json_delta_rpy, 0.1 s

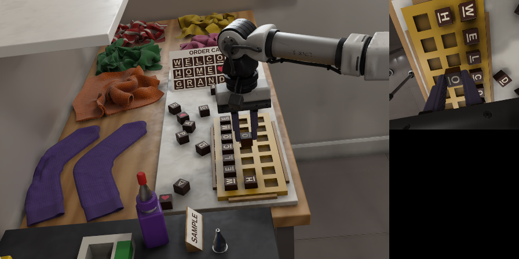R 638 279 89, 0 0 -100, 97 24 0, 25. Camera 485 1137 671, 25 -81 -54, -97 -22 -12

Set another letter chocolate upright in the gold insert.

{"arm": {"position": {"x": -1.6, "y": 11.2, "z": -7.1}, "grip": 0.20}}
